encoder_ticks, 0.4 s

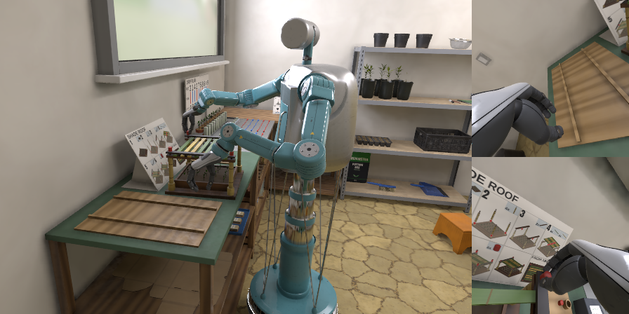R joints 57 42 -57 94 27 -87 80, 571 -300 1027, 8 4 -100, 79 -62 4, 10, tips 15 36 125, 22 62 126, 4 60 125. L joints 16 56 -25 121 29 -75 50, 441 330 982, 0 0 -100, -99 -17 0, 28, tips 15 -25 124, 21 -68 125, 4 -68 125. Torso joints 416. Base. Camera 342 1407 1456, -2 -95 -32, -100 1 3
2699,2526,1400,3122,2350,1053,2961,10,15,36,125,22,62,126,4,60,125,2232,2684,1766,3419,2378,1196,2619,28,15,-25,124,21,-68,125,4,-68,125,416,0,0,2048

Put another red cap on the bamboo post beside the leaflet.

2699,2526,1400,3122,2350,1054,2962,12,15,35,125,22,63,127,4,61,125,2232,2684,1766,3419,2378,1196,2619,28,15,-25,124,21,-68,125,4,-68,125,416,0,0,2048
